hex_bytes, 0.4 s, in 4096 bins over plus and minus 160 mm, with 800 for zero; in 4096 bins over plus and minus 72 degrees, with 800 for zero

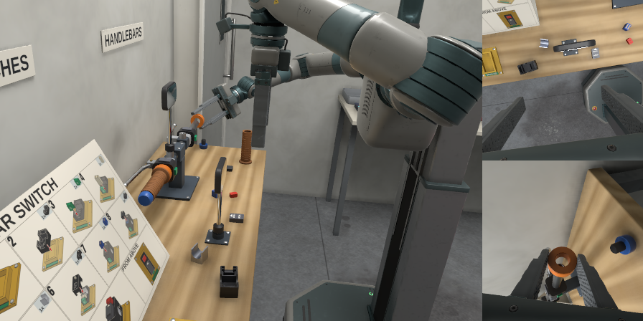R -127 437 1402, -68 35 -65, 50 87 -5, 47. L 54 255 776, 0 100 0, 11 0 99, 128. Base. Camera 553, 2 39 92, 100 -6 0

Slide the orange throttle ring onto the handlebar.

7367FB8AE800800800B64800800800800800800000800800800
